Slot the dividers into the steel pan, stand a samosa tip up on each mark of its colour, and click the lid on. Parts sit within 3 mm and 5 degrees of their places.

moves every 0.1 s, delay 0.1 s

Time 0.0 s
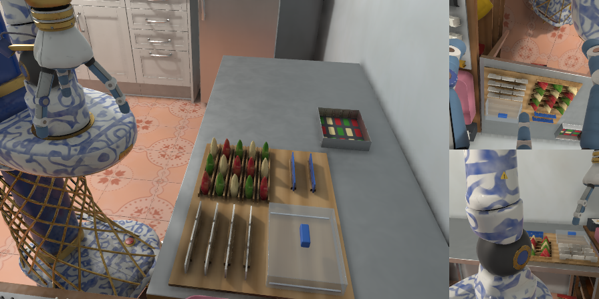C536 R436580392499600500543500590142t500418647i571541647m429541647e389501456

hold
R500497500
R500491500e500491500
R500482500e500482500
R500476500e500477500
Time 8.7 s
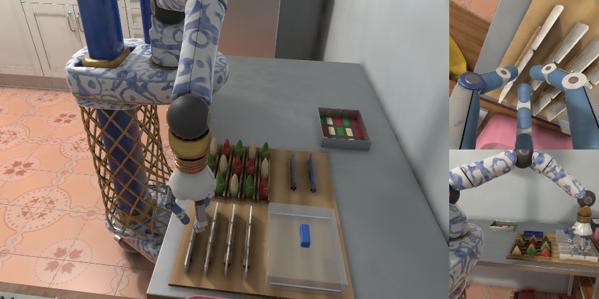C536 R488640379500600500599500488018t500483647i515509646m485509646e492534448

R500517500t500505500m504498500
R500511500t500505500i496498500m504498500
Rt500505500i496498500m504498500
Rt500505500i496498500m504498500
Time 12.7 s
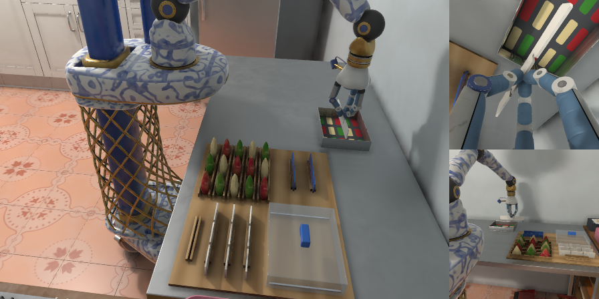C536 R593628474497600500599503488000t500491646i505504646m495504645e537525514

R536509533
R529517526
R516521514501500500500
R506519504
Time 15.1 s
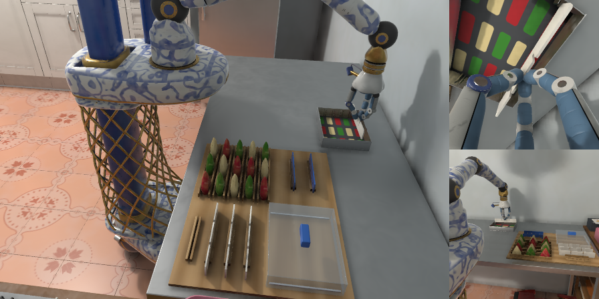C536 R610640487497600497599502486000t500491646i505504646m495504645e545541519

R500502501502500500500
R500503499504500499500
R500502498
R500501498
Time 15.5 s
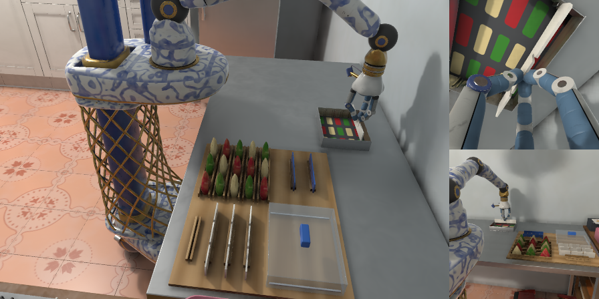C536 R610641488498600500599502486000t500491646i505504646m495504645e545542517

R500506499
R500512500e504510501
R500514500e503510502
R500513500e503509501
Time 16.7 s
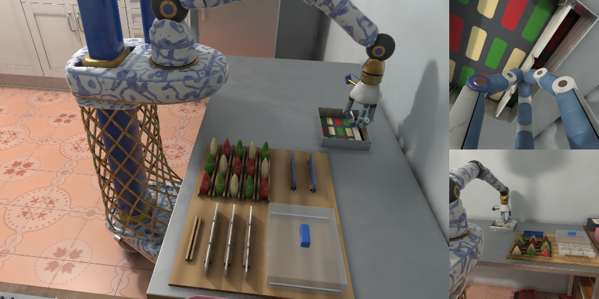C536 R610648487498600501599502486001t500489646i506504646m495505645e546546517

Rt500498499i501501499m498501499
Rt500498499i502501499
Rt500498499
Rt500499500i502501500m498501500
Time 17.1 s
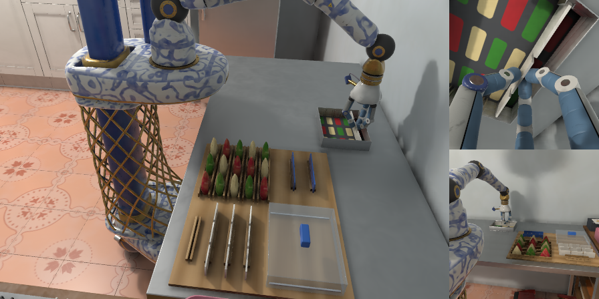C536 R610648487498600501599502486006t500487646i508505646m492506645e546546517

Rt500500501i503501501m497501502
Rt500500501i503501501m496501502
R500499500i503501501
hold
R500499500
R500498500
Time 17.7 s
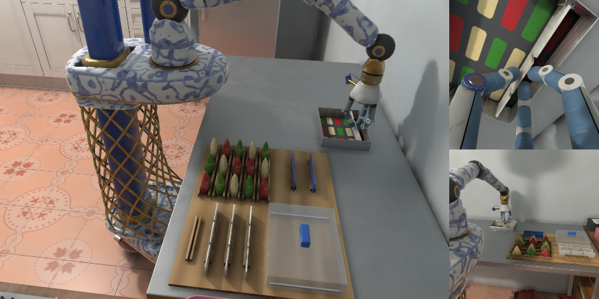C536 R610648487498600501599502486012t500486646i512507647m488507646e546546517

hold
R499496500
R499490500m499500500
R499480500t500497500i503501500m497502500
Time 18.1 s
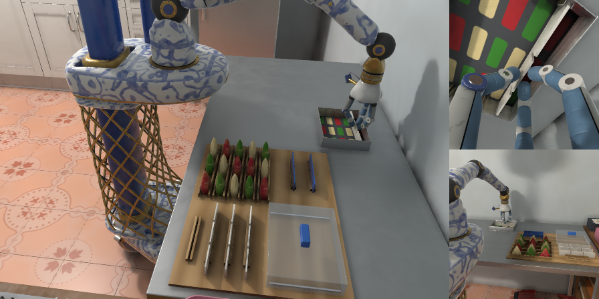C536 R610646487498600501599502486012t500486646i512507647m488507646e546546517

R498467498i503502500
R494460493t500497500
R480470480
R467486466
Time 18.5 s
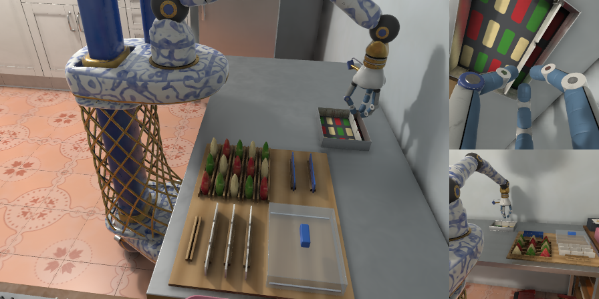C536 R608633485499600500599502486018t500483646i515509647m485509646e543537517

R460496459
R458499458
R458500459e488483483
R458500459e489486482
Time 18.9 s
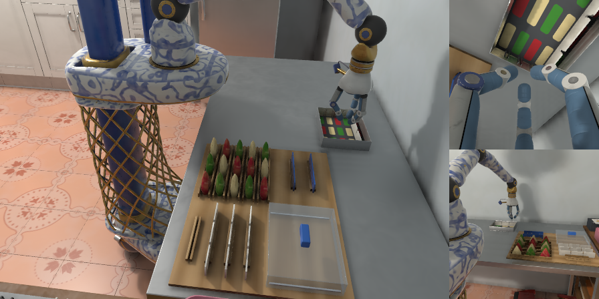C536 R591631469499600501599502486019t500482646i515509647m485509646e538526511

R459499459499499500500e488487479
R459499458e487488477
R458500458e487491476
R458500459e487493475
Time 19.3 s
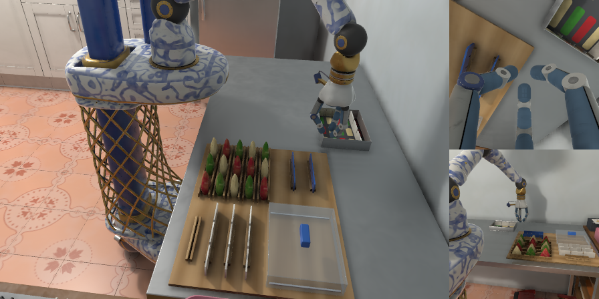C536 R574631452499600500599501487019t500482646i515509647m485509646e532520502

R459500459e487495475
R459499459
R458500459
R458500459
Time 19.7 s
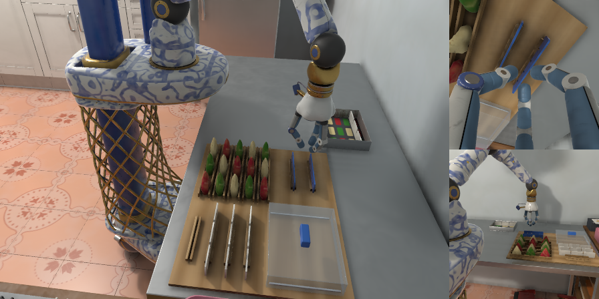C536 R556631435499600500599501487019t500482646i515509647m485509646e526517491

R458500459
R459499459
R459499459499499500500
R458500459
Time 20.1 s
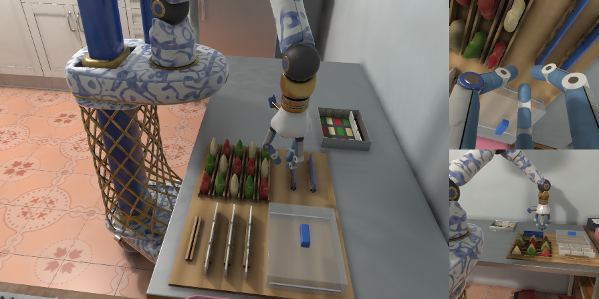C536 R539631417499600500599501487019t500482646i515509647m485509646e519518479

R458500459e484509473
R458500459e483511473
R459499459e481512473
R459500459e479513472
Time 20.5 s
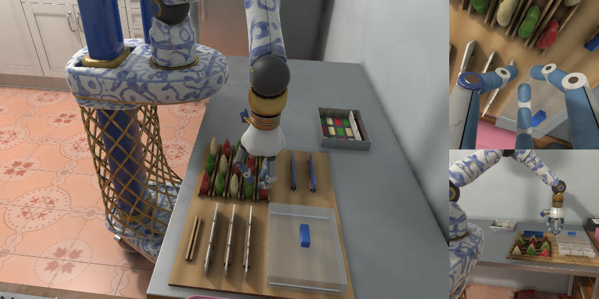C536 R521631400499600500599501488019t500482646i515509647m485509646e512521467

R459500459e478516472
R460501460e477518473
R464507465499500499500e478521475
R470514471
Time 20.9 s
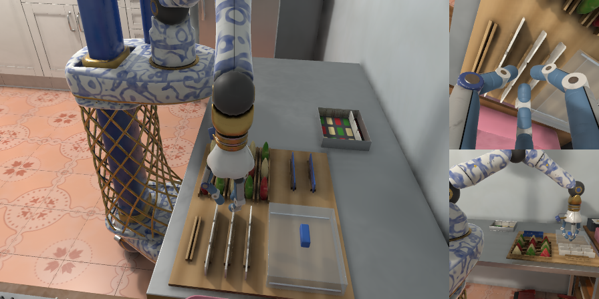C536 R504631383499600500599501488019t500482646i515509647m485509646e502528455

R483519483
R494518494
R500511500
R500504500
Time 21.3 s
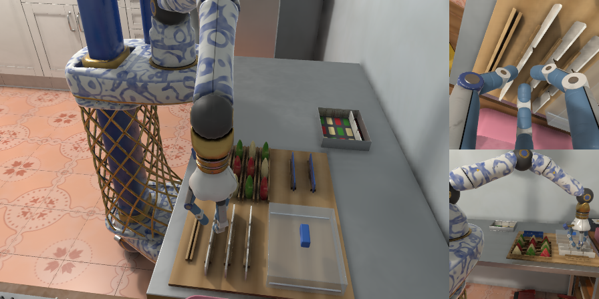C536 R497639377500600500599500488019t500482646i515509647m485509646e497536449

hold
hold
R501507500
R501515500500499500500t500502500i498498500m502499500
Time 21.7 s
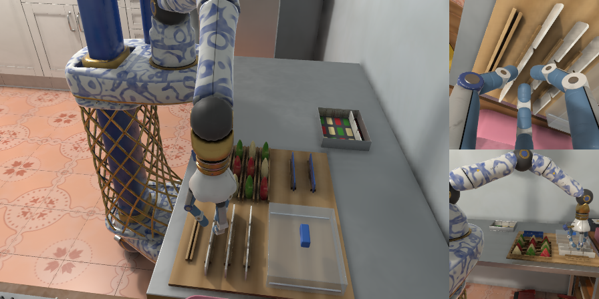C536 R497639377500600500599500488019t500482646i515509647m485509646e497536448

R500520500t500505500i496497500m504497500
R500518500i496497500
R500512500t500505500i495497500m504497500
R500504500t500505500i495497500m504497500
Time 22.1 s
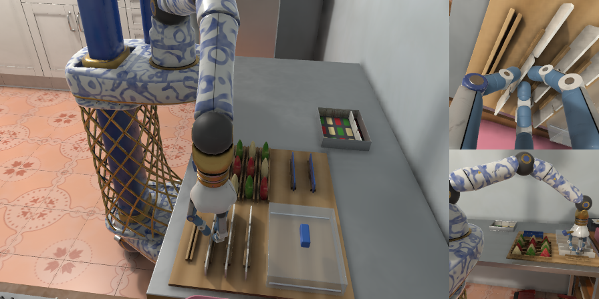C536 R498647377500600500599500489011t500487646i512507647m488507647e497541447

Rt500505500i495497500m504498500
Rt500499500i495497500m505497500
Ri494496499m500500499
Rt500510495i489493492m511493493
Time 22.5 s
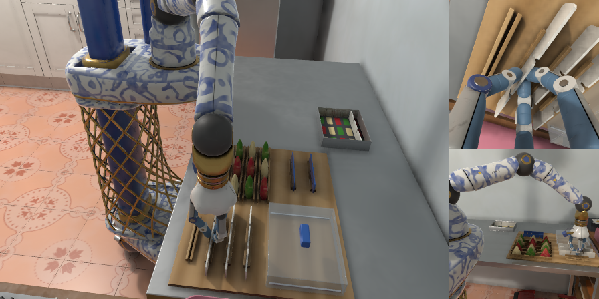C536 R498647377500600500599500488004t500488647i508505648m492505647e497541446

Rt500520490i480488484m520488485
Rt500526485i474484476m527484478
R500498500t500523486m526485478
R500491500
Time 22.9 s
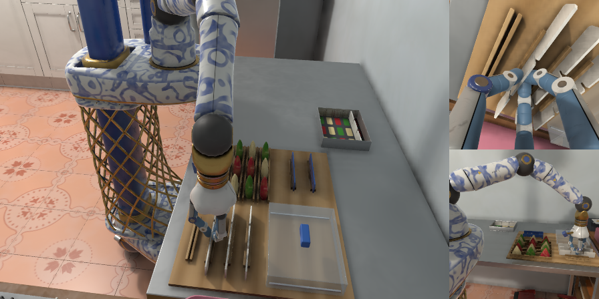C536 R498647377500600500599500488000t500491646i505504646m494504645e497541446

R500481500m525485479
R500467501t500522486
R503458504
R514463515
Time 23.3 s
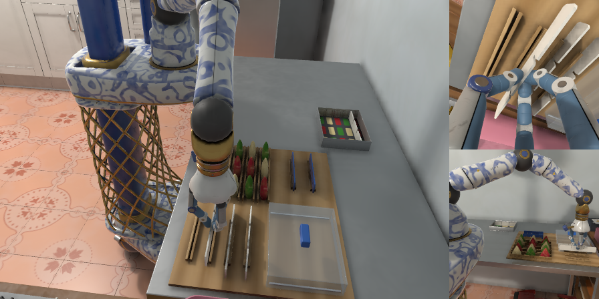C536 R498637377500600499599500488000t500491646i505504646m494504645e496536448

R527476528e520473525
R535488537501501501500e525477528
R539496541
R539500542
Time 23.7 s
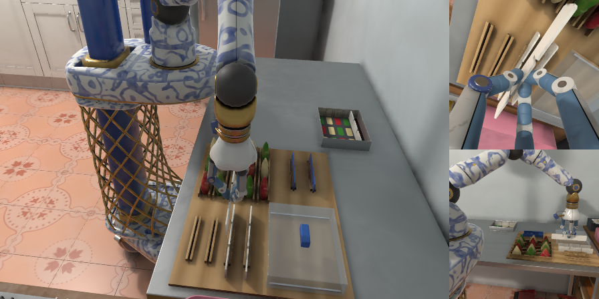C536 R509628389500600499599500488000t500491646i505504646m494504645e503525458

R540500542
R540500542
R540500543
R540500543
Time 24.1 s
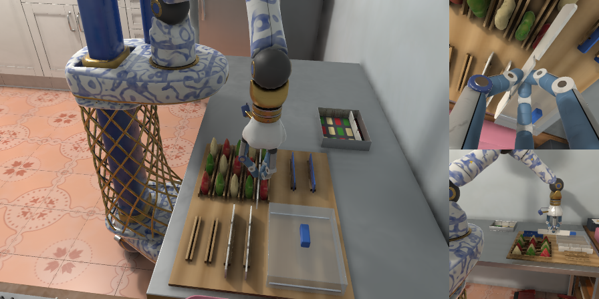C536 R526629407499600499599501488000t500491646i505504646m494504645e511518470

R540499542
R540500542e519497530
R540500542501501500500e519498530
R540500543
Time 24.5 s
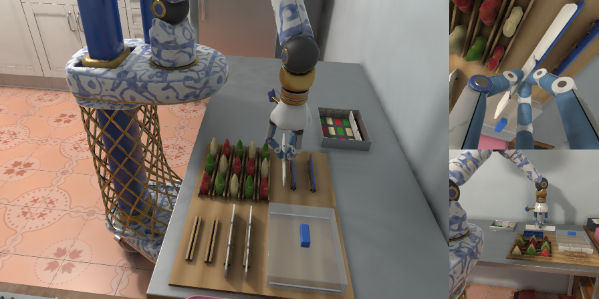C536 R543629425499600500599501488000t500491646i505504646m494504645e519515482

R540499542
R540500542
R540500542
R539500542
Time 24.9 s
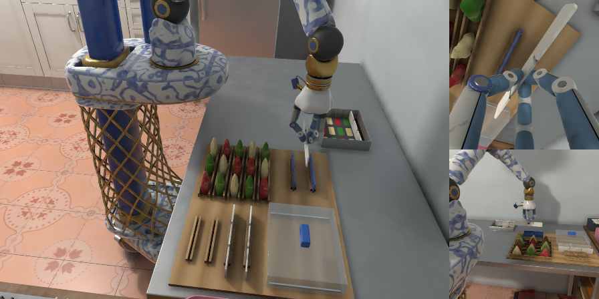C536 R560629443499600500599501487000t500491646i505504646m494504645e525514494

R539499542501500500500
R540499542
R540500543
R540500543500500500500e513513526
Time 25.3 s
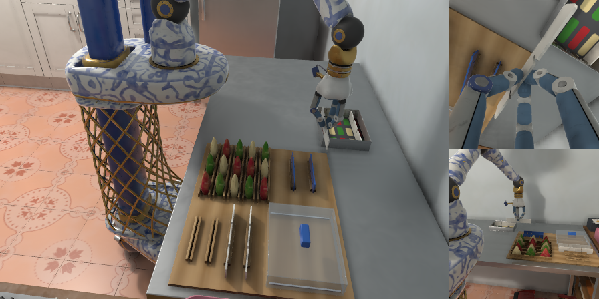C536 R577628460498600500599502487000t500491646i505504646m494504645e531516505

R539500542e513515525
R539500542e513517522
R538501541501500500500
R534508537
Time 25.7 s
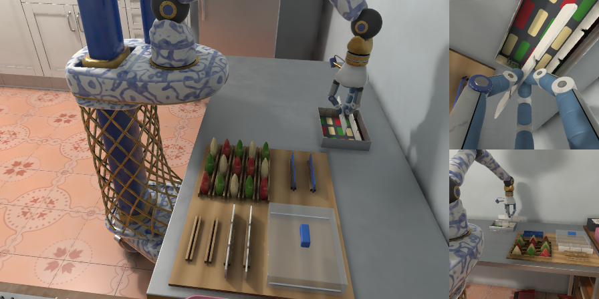C536 R594629478498600500599502486000t500491646i505504646m494504645e536523515

R528516530
R516520517
R506519505
R500511499
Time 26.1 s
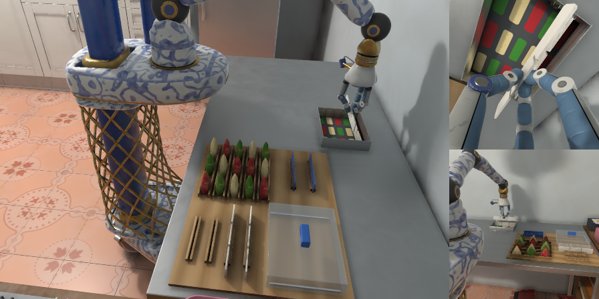C536 R603635488497600501599503486000t500491646i505504646m494504645e541532520

hold
hold
hold
R500500500
hold
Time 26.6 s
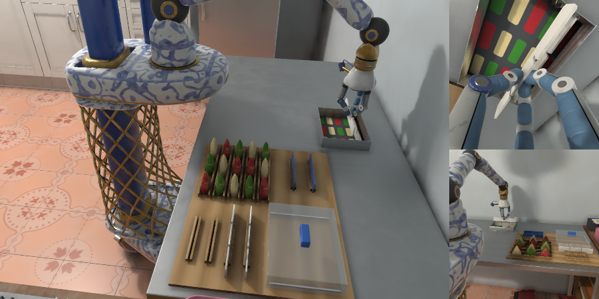C536 R603637488498600501599502486000t500491646i505504646m494504645e542533519

R500502501499500500500
R500506501498499500500
R500507502497498500500
R500506501496499500500
R500505501497500501500
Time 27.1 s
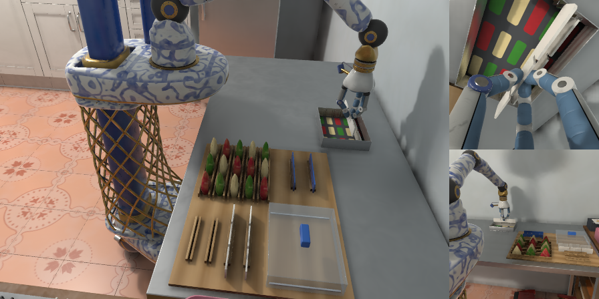C536 R603639488498600498599502488000t500491646i505504646m494504645e542534521

R500507501
R500506501
R500502501
R500501501501500499500
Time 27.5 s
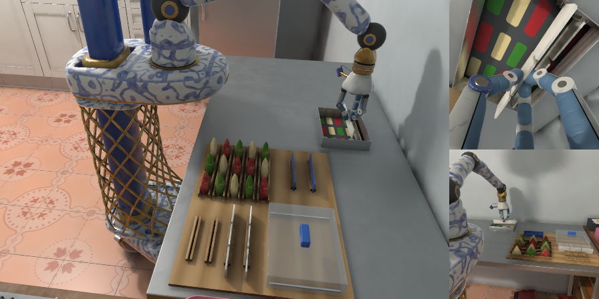C536 R603642489497600496599503488000t500491646i505504646m494504645e543536522

R500502500503500499500
R500502499i475484478
R500502499502500500500
R500504499
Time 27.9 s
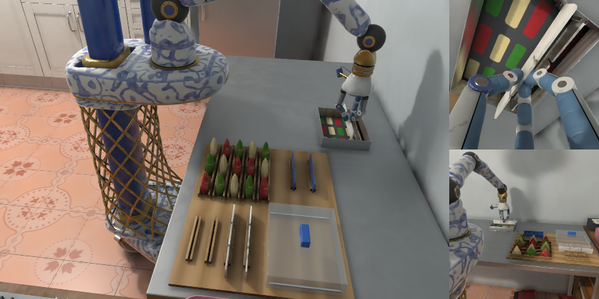C536 R603642489498600498599502488000t500491646i505504646m494504645e543536520

R500509499
R500513500
R500515500
R500511500
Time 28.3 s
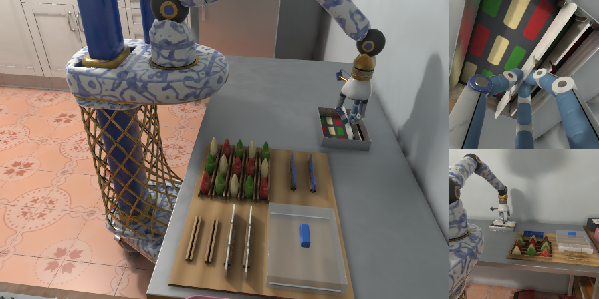C536 R603646488498600499599502488000t500491646i505504646m494504645e544538519

R500506500
hold
hold
Rt500512494i486491490m514492491
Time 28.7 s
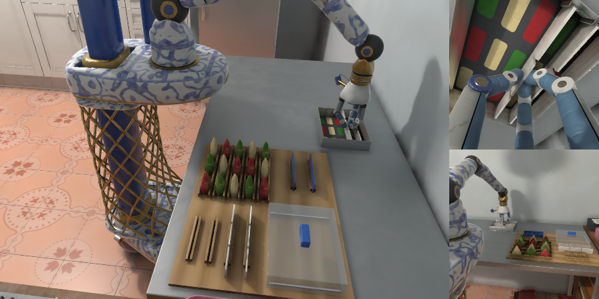C536 R603649488498600499599502488000t500491646i505504646m494504645e544540519

Rt500499500i499500500m501500500
Ri501500500m499500500
Rt500499500i501500500m499500500
Rt500499499i501501499m499501499
Rt500498499i502501499m498501499
Rt500497499i502501499
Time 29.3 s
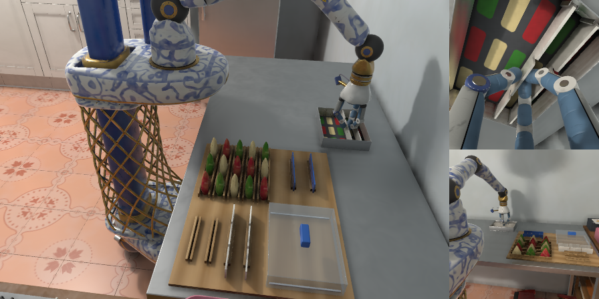C536 R603649488498600499599502488004t500488646i507506646m492506646e544540519

Rt500497500m498501500
Rt500499500i503501500
Ri504501501m497501501
hold
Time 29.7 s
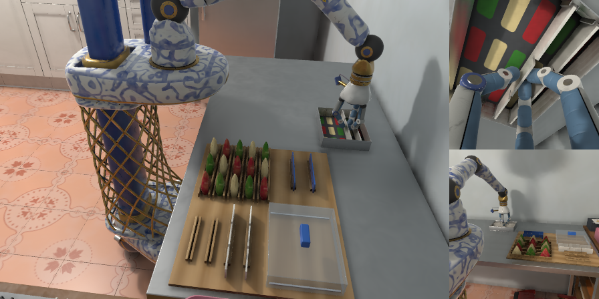C536 R603649488498600499599502488009t500485646i509507645m490507645e544540519

Rt500500501
Rm498500501
R500499500
hold
R500498500i501500500
hold
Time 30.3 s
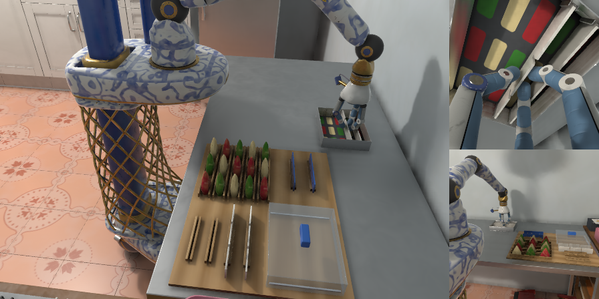C536 R603649488498600499599502488012t500485647i512507646m488507646e544540519

R499498500
R499494500
R500487500
R500476500t500497500i503502500m497502500
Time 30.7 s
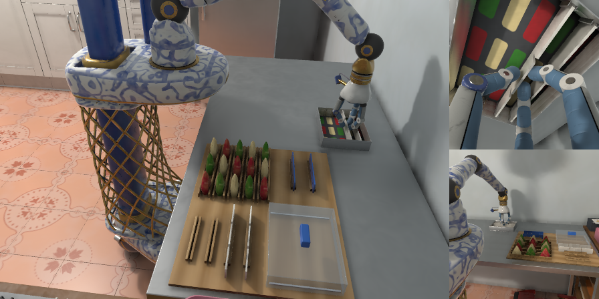C536 R603648488498600499599502488013t500485647i513507646m487507646e544539519

R499462499
R491462490e489475502
R479474476
R470487464
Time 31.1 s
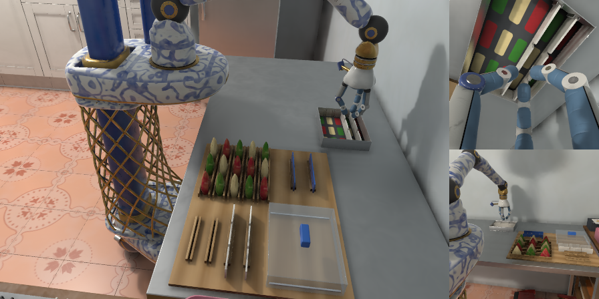C536 R602635487498600499599502488018t500483647i515509646m485509646e541531520

R466495458
R464499457
R464500457500500500500
R464500456
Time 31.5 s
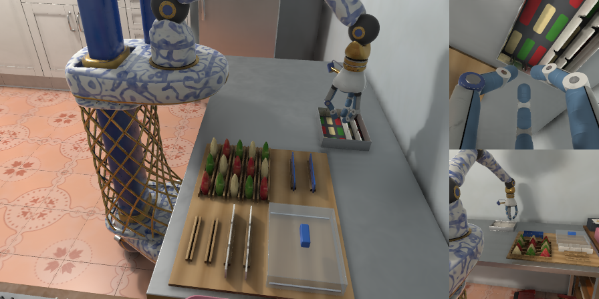C536 R588631471498600500599502488019t500483647i516509646m485509647e536523512

R464500457
R464500458e491494477
R464499457e491496477
R464500457
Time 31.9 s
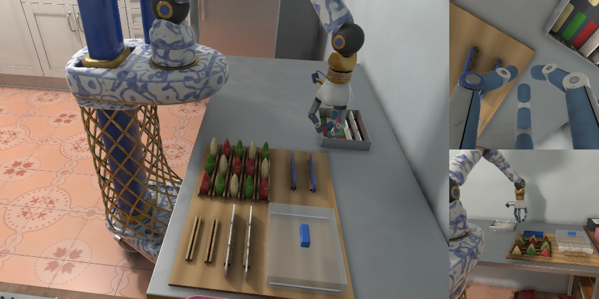C536 R573631453499600500599501488019t500483647i516509646m485509647e531519502

R464500457
R464500457
R464500457
R464500457
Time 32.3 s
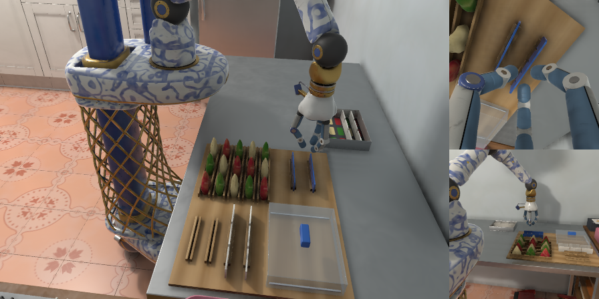C536 R558631435499600500599501488019t500483647i516509646m485509647e526518490

R464500458
R464500457
R464499457
R464499457e486509473
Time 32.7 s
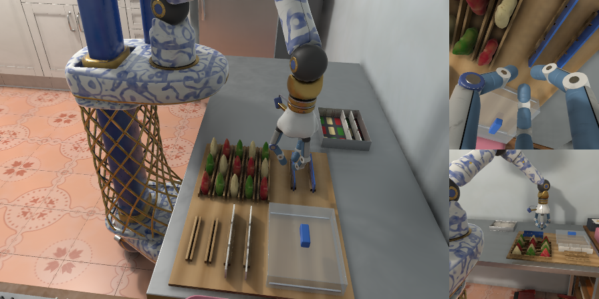C536 R542631417499600500599501488019t500483647i516509646m485509647e520519478

R464500458e485511473
R464500457499500499500e483513472
R464500457
R464499457
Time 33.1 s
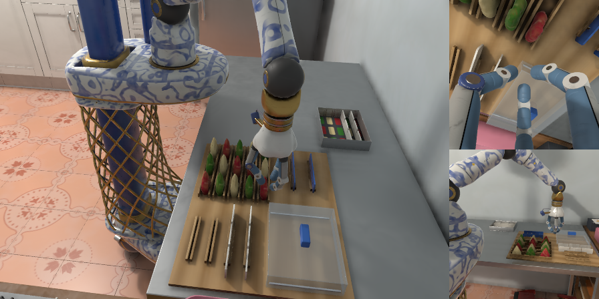C536 R527631399499600500599501488019t500483647i516509646m485509647e513524466

R465500458
R468504462
R472512467
R481518478
